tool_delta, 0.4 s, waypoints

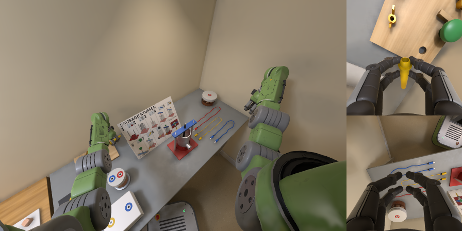R 508 547 530, 0 100 0, -87 0 -49, 6, tips 18 -11 146, 18 11 147, -18 11 146, -18 -11 146. L -447 769 421, -8 100 -4, -92 -6 39, 12, tips 18 15 146, 18 -12 145, -18 -15 146, -18 16 146. Base. Camera 827, 0 75 66, 100 0 0

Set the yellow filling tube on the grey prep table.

R501500500500500500501t500500500i500500500m500501500r500500500 L547473439506494505488t500486494i500520491m500523490r500475489 B500500500
